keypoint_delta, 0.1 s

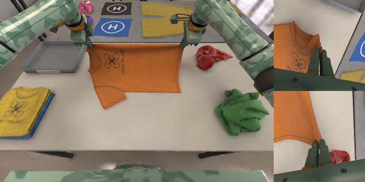R 221 346 500, 0 93 37, 0 -37 93, 5. L -226 346 501, 0 93 37, -1 -37 93, 5. Base. Head 0 56. Camera 513, 0 83 56, 100 0 0

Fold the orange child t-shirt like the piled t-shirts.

R500477494500496512500489519 L500475495499491518500498511 B500500500 E500500
